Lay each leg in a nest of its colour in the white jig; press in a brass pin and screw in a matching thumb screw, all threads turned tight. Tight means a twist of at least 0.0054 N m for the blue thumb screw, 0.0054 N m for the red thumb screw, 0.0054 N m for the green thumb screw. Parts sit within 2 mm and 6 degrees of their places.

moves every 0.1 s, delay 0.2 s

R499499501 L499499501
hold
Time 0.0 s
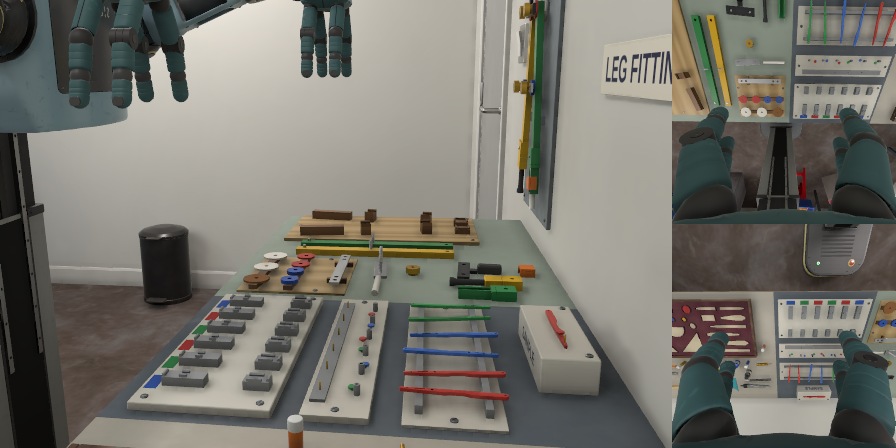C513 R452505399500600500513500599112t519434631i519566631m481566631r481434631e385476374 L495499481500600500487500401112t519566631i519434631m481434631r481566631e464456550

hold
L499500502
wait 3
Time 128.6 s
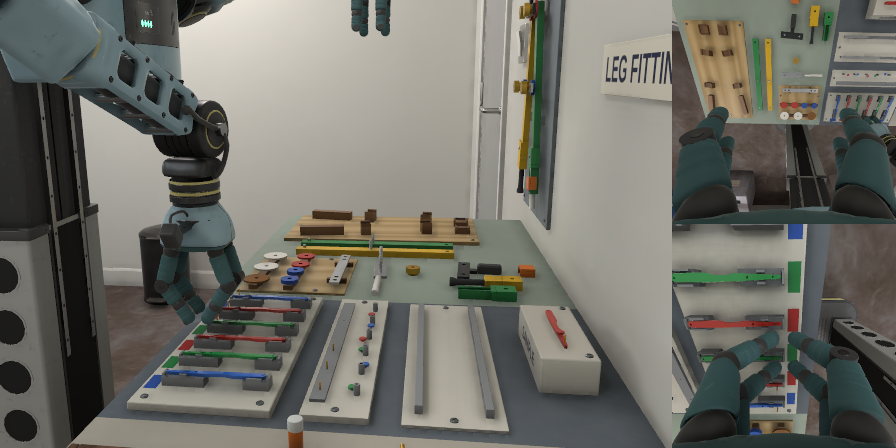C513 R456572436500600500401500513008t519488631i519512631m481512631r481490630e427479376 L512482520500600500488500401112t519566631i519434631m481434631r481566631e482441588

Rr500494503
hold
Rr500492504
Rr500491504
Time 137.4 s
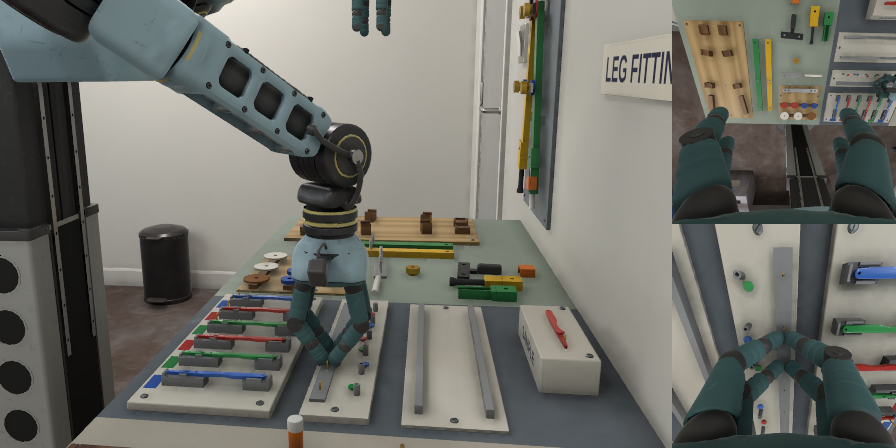C513 R496577419499600500401499513000t519492631i519508631m481508631r481492632e444480382 L513482519500600500488500401112t519566631i519434631m481434631r481566631e482441589

Rt500501499
L498499501
hold
L499500501
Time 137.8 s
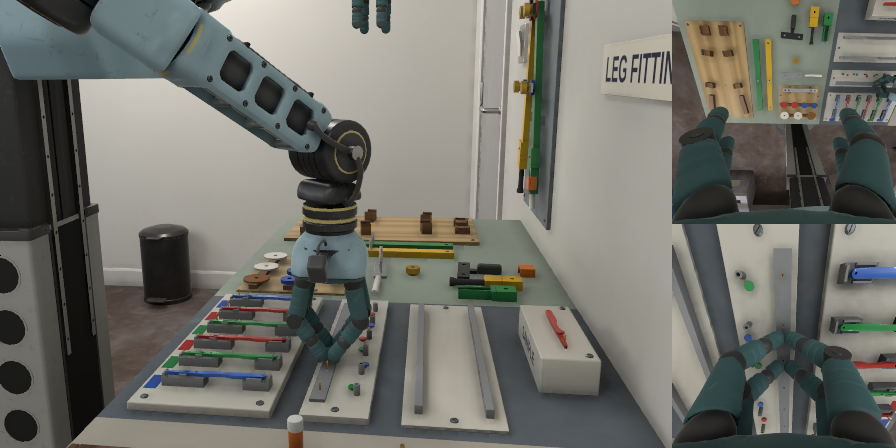C513 R496576419499600500401499513000t519493631i519507631m481507631r481493632e444478382 L513481519500600500488500401112t519566631i519434631m481434631r481566631e482440589

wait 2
R495492501500502500500
R489485502500505500500
R472481504499511500500
R455483506499517500500
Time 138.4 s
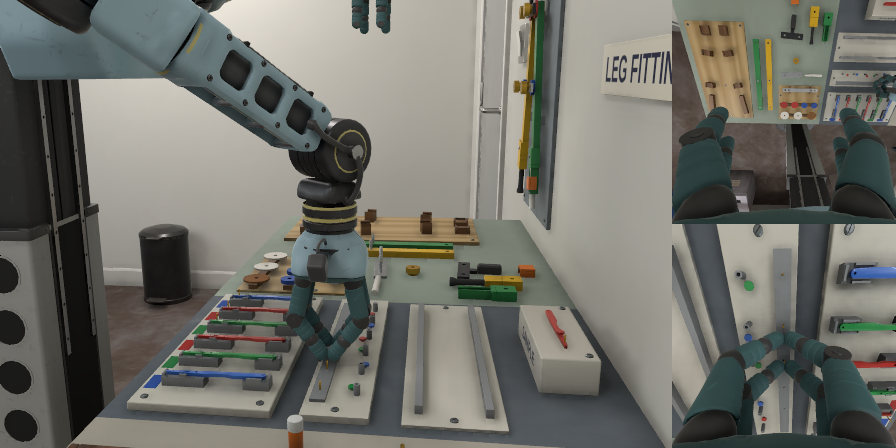C513 R495575419499600500401499514000t519493631i519507631m481507631r481493632e443477381 L513481520500600500488500401112t519566631i519434631m481434631r481566631e482440589

R440488509500523500500
R433493511500527500500
R434498511500527500500
R440502510500524500500
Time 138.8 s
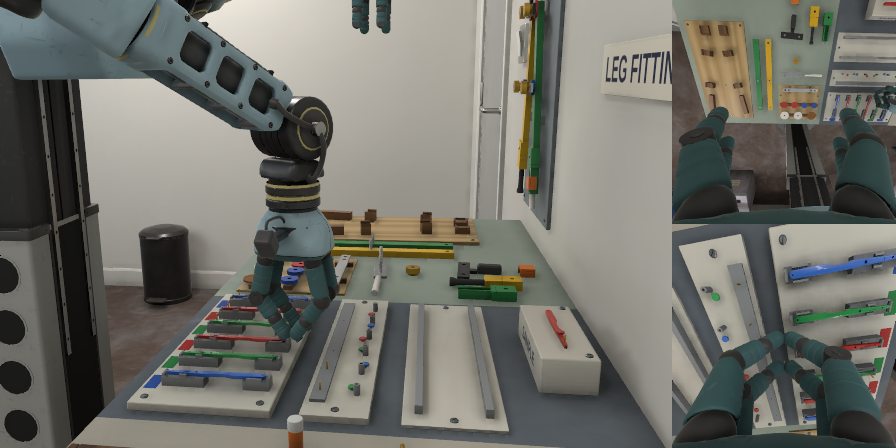C513 R478569421500600500407500538000t519493631i519507631m481507631r481493632e430475376 L512481519500600500488500401112t519566631i519434631m481434631r481566631e482440589

R454506508500518501500
R468508507501513501500
R482507504
hold
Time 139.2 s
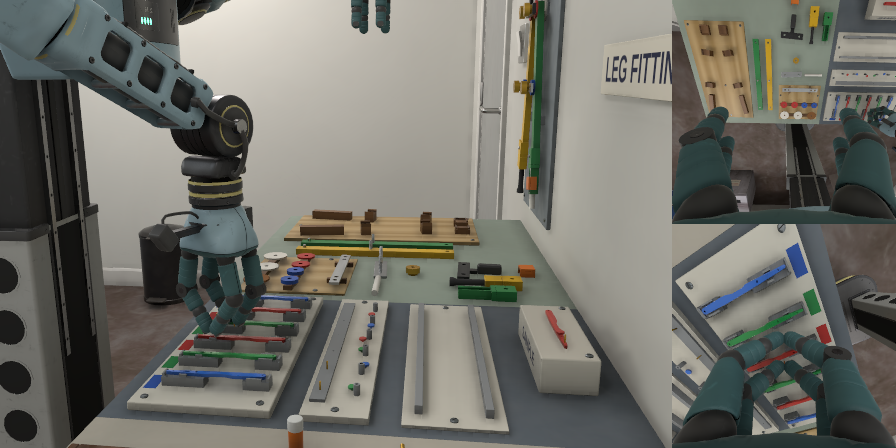C513 R461571424500600500419500559000t519493630i519507631m481507631r481493632e421474374 L512481519500600500488500401112t519566631i519434631m481434631r481566631e482440589

hold
hold
hold
R498501501
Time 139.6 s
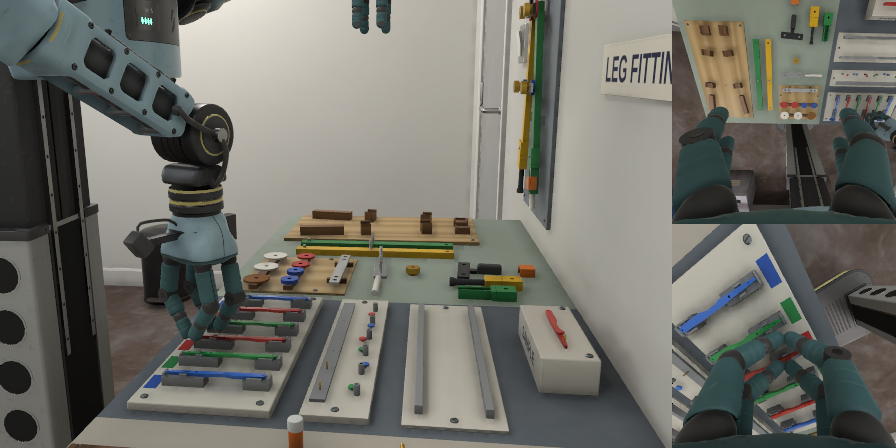C513 R459572424499600500421499561000t519493630i519507631m481507631r481493632e420474374 L513481519500600500488500401112t519566631i519434631m481434631r481566631e482440589

R498502501
R498503501
R498503501
hold
R498500502
